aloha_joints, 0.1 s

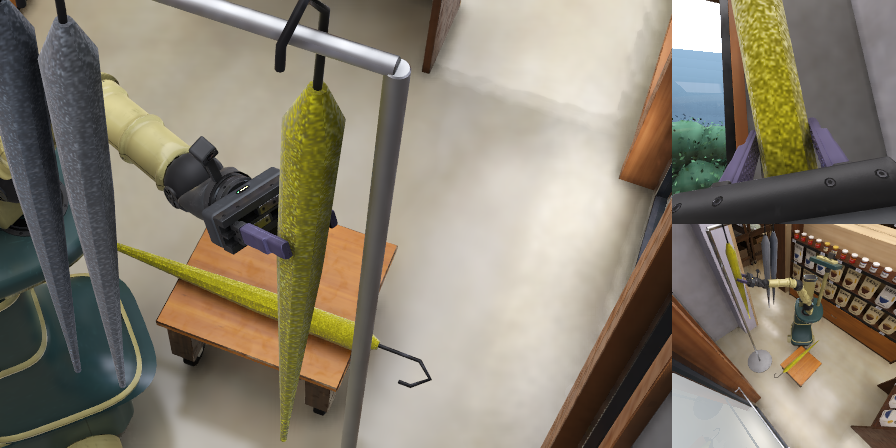R joints 56 22 -17 59 3 -20 -2, 327 -615 1474, 31 -81 49, -95 -31 8, 57. Torso joints 518. Camera 58 -1214 2527, 25 48 -84, 91 -40 4
[0.969, 0.380, -0.293, 1.036, 0.057, -0.344, -0.036, 0.52, 0.518]

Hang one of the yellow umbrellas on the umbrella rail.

[0.958, 0.367, -0.298, 1.102, 0.061, -0.396, -0.043, 0.43, 0.518]
